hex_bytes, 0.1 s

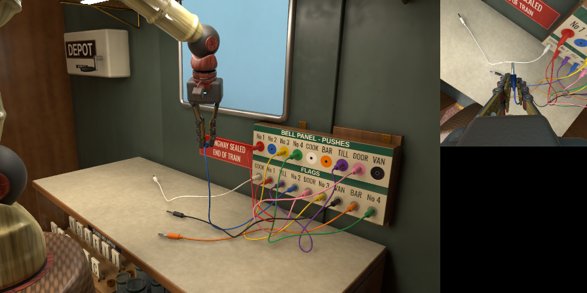R -36 231 962, 2 98 22, 99 1 -14, 14. Base. Camera 486, 0 25 97, 100 -1 0

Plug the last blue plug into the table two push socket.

82F8F57E07B4806948FFD800800800
